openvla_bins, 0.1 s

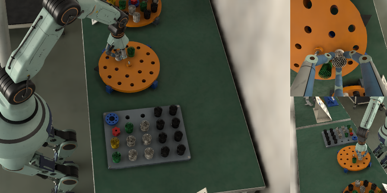R -124 -198 1974, -2 53 85, -56 -71 42, 27, tips 0 -19 145, 19 11 146, -21 12 146. Base. Camera 1649, 3 -53 -85

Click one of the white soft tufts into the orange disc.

128 130 131 128 128 128 22 128 128 128 128 128 128 128 128 128 128 128 128
